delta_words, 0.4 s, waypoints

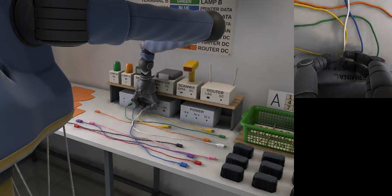R -9 627 1518, -2 99 15, -90 -9 42, 8, tips 0 -19 159, 15 10 159, -15 13 161. Base. Camera 662, 0 35 94, 100 0 0

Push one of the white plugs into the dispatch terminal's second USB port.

R right 1 down 1 away 1 tipaway 0 open 20t500493501i500514500m500511499 B500501500
